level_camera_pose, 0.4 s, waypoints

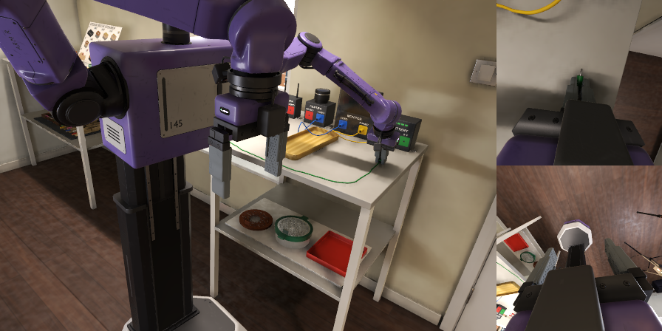R 13 243 453, 0 100 0, -73 0 -68, 94. L 509 520 1147, 24 93 29, 77 0 -64, 10. Base. Camera 537, 2 45 89, 100 -5 0
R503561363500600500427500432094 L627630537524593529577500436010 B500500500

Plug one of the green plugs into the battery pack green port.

L636624544524593529577500436000
